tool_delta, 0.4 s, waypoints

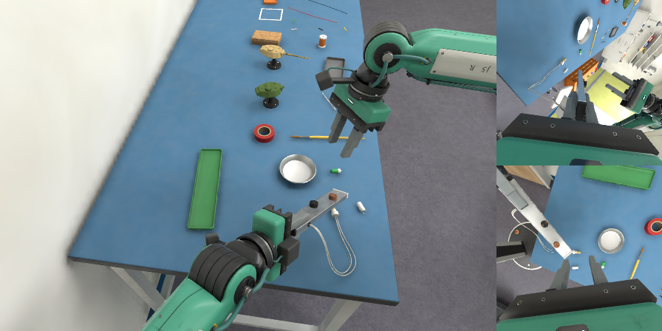R 176 509 447, -21 96 -17, -39 8 92, 38. L 81 541 286, 63 45 63, 7 -85 53, 12. Camera 727, -2 79 61, 100 3 0

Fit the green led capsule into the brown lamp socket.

R443550510492489517500 L499500500500500441489
